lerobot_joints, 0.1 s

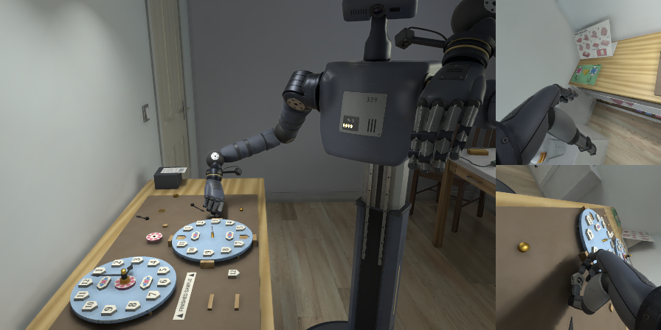R joints -47 34 40 97 93 -65 -108, 230 -507 19, 26 -15 -96, 50 87 0, 13, tips 18 27 106, 18 66 108, 7 44 67, -10 40 59, -21 39 54. L joints 89 64 -55 122 76 -98 52, 476 268 456, 0 0 -100, -100 0 0, 96, tips 15 12 123, 21 -106 124, 4 -106 125, -12 -107 122, -28 -104 102. Torso joints 807. Base. Camera 1042 403 607, -71 -64 -30, -66 75 -2
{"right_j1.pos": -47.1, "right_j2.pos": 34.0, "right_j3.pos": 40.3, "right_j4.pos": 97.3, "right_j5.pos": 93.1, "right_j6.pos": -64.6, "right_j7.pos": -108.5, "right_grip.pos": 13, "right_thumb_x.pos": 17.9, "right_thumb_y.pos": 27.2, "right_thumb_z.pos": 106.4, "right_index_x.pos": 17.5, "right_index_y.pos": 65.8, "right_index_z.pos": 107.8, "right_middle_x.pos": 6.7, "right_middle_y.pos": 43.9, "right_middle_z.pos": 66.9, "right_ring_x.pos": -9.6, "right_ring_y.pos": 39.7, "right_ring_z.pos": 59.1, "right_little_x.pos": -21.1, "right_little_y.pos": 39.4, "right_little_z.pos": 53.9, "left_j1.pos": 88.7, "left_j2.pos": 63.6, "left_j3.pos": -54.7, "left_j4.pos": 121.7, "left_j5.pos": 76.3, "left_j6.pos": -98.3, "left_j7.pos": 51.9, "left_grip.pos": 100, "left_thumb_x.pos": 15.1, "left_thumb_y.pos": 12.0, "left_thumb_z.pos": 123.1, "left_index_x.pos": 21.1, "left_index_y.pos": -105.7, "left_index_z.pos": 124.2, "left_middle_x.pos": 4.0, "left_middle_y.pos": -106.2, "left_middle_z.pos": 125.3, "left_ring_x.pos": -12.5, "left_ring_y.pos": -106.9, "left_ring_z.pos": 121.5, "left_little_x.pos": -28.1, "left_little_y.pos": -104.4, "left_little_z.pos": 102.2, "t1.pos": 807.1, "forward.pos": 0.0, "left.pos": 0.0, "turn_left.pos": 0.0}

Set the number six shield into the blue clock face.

{"right_j1.pos": -48.9, "right_j2.pos": 33.6, "right_j3.pos": 41.6, "right_j4.pos": 101.9, "right_j5.pos": 92.0, "right_j6.pos": -64.1, "right_j7.pos": -104.1, "right_grip.pos": 0, "right_thumb_x.pos": 18.1, "right_thumb_y.pos": 32.7, "right_thumb_z.pos": 104.0, "right_index_x.pos": 18.4, "right_index_y.pos": 59.7, "right_index_z.pos": 105.2, "right_middle_x.pos": 6.7, "right_middle_y.pos": 43.9, "right_middle_z.pos": 65.3, "right_ring_x.pos": -9.6, "right_ring_y.pos": 40.7, "right_ring_z.pos": 57.5, "right_little_x.pos": -20.9, "right_little_y.pos": 39.9, "right_little_z.pos": 52.8, "left_j1.pos": 88.7, "left_j2.pos": 63.7, "left_j3.pos": -54.6, "left_j4.pos": 121.7, "left_j5.pos": 76.4, "left_j6.pos": -98.3, "left_j7.pos": 51.9, "left_grip.pos": 100, "left_thumb_x.pos": 15.1, "left_thumb_y.pos": 12.0, "left_thumb_z.pos": 123.1, "left_index_x.pos": 21.1, "left_index_y.pos": -105.7, "left_index_z.pos": 124.2, "left_middle_x.pos": 4.0, "left_middle_y.pos": -106.2, "left_middle_z.pos": 125.3, "left_ring_x.pos": -12.5, "left_ring_y.pos": -106.9, "left_ring_z.pos": 121.5, "left_little_x.pos": -28.1, "left_little_y.pos": -104.4, "left_little_z.pos": 102.2, "t1.pos": 807.2, "forward.pos": 0.0, "left.pos": 0.0, "turn_left.pos": 0.0}
